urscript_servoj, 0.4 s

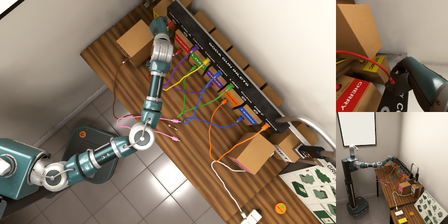R joints 89 48 -77 58 96 -46 -73, 779 -343 275, 61 -31 -73, 46 89 1, 13, tips 17 27 124, 15 67 126, 6 44 68, -10 41 60, -22 40 55. Torso joints 730. Base. Camera 343 -492 1338, 8 2 -100, 33 -94 1
servoj([1.5496, 0.8404, -1.3499, 1.0108, 1.6694, -0.7990, -1.2731])
rq_move(220)
set_thumb([0.017, 0.027, 0.124])
set_index([0.015, 0.067, 0.126])
set_middle([0.006, 0.044, 0.068])
set_ring([-0.010, 0.041, 0.060])
set_little([-0.022, 0.040, 0.055])
set_torso([0.730])
set_base([0.000, 0.000, 0.0000])

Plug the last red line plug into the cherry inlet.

servoj([1.5579, 0.8446, -1.3700, 1.0137, 1.6835, -0.7892, -1.2744])
set_thumb([0.015, 0.027, 0.124])
set_middle([0.006, 0.043, 0.074])
set_ring([-0.010, 0.040, 0.066])
set_little([-0.021, 0.040, 0.059])
set_torso([0.732])
set_base([0.000, 0.000, 0.0002])
